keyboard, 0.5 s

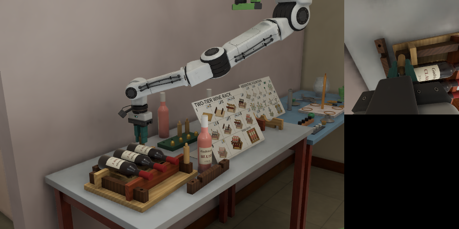R -143 506 1401, 0 100 0, 80 0 -60, 22. Base. Camera 619, -1 27 96, 100 3 0

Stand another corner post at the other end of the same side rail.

> z12
